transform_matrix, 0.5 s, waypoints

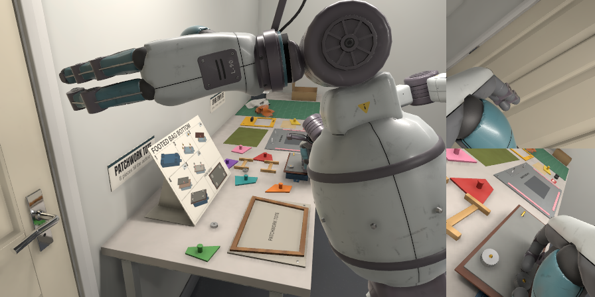R 624 -571 48, -1 -1 -100, 10 -100 1, 15, tips 24 32 133, 26 81 135, 8 56 79. L 839 366 588, 89 -45 -9, -43 -88 19, 119, tips 21 14 152, 30 -130 154, 6 -130 154. Base. Camera 608 736 636, 26 -89 -36, -96 -28 -1
right matrix: 0.995 0.097 -0.010 0.624 0.097 -0.995 -0.009 -0.571 -0.010 0.008 -1.000 0.048; gripper: 0.015; thumb: 0.024 0.032 0.133; index: 0.026 0.081 0.135; middle: 0.008 0.056 0.079
left matrix: 0.165 -0.431 0.887 0.839 0.134 -0.881 -0.453 0.366 0.977 0.194 -0.088 0.588; gripper: 0.119; thumb: 0.021 0.014 0.152; index: 0.030 -0.130 0.154; middle: 0.006 -0.130 0.154
base: 0.000 0.000 0.000

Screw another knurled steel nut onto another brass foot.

right matrix: 0.418 0.908 -0.003 0.627 0.908 -0.418 0.001 -0.572 -0.001 -0.003 -1.000 0.050; gripper: 0.014; thumb: 0.024 0.034 0.133; index: 0.025 0.082 0.135; middle: 0.008 0.054 0.092
left matrix: 0.166 -0.430 0.887 0.839 0.134 -0.882 -0.452 0.366 0.977 0.194 -0.089 0.588; thumb: 0.021 0.013 0.152
